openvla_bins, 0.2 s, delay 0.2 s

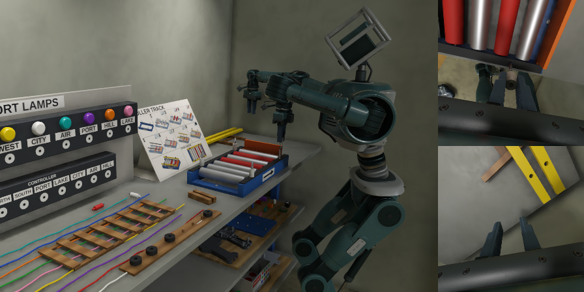R 187 -199 2220, -4 96 26, -56 -24 79, 30. L 267 -31 1654, -4 96 27, 50 -21 84, 17. Base. Camera 1365, 4 -96 -27

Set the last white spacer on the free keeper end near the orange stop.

128 128 128 128 128 128 70 128 128 128 128 128 128 16 128 128 128
